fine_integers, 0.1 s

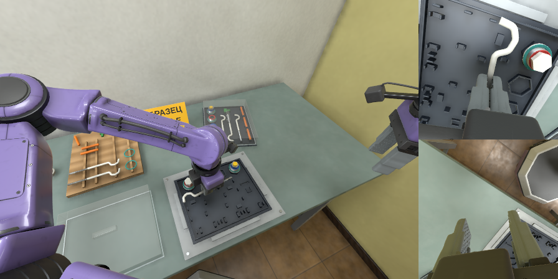R 440 -299 1110, 0 0 -100, -98 20 0, 50. L 377 80 924, 0 1 -100, 75 66 1, 6. Base. Camera 127 17 1434, 65 15 -74, 22 -98 0
44027,-29926,110992,19870,-24302,10,4984,37656,7990,92404,-12925,-28612,-173,556,0,0,0

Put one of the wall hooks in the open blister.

44063,-29888,110986,19872,-24305,1,4984,37115,6329,89993,-14552,-27884,-66,0,14,-4,3
